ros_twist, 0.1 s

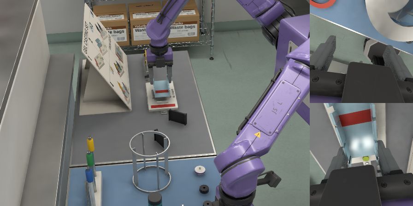R 390 -528 63, 0 0 -100, 97 -23 0, 57. L 521 387 226, 0 0 -100, 0 -100 0, 94. Base. Camera 851 1001 1046, -23 -79 -56, -95 30 -4

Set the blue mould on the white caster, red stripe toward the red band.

right_twist: {linear: {x: 0.000, y: 0.000, z: 0.000}, angular: {x: 0.00, y: 0.00, z: 0.00}}
right_gripper: {position: 0.049}
left_twist: {linear: {x: 0.000, y: 0.000, z: 0.000}, angular: {x: 0.00, y: 0.00, z: 0.00}}
left_gripper: {position: 0.094}
cmd_vel: {linear: {x: 0.000, y: 0.000}, angular: {z: 0.00}}
